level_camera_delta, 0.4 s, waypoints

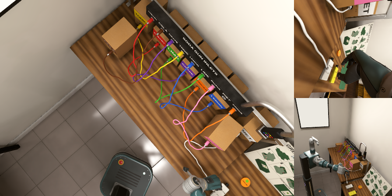R 386 1267 -388, 39 69 -61, 84 0 54, 16, tips 15 25 124, 15 68 126, 6 43 74, -10 40 66, -21 39 60. Base. Camera 1338, 1 100 9, 100 -1 0

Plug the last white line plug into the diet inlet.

R515571469511506506499t500500500i501499499m500500500r500500499l501500500 B500500500
